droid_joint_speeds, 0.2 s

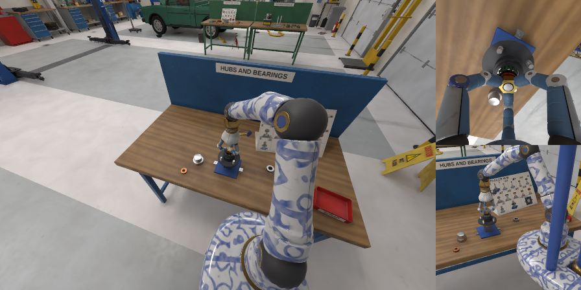R joints 3 31 25 97 -15 55 -134, 521 124 156, 0 0 -100, -94 33 0, 22, tips 0 -19 132, 17 9 132, -16 10 131. Torso joints 577. Base. Camera 19 156 759, 67 4 -75, 6 -100 0

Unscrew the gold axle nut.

[-0.02, 0.02, -0.02, -0.02, 0.01, 0.00, 0.07, 0.94, 0.000, -0.045, 0.025, 0.075, 0.025, 0.045, -0.056, 0.053, 0.045, 0.000, 0.000, 0.000, 0.00]
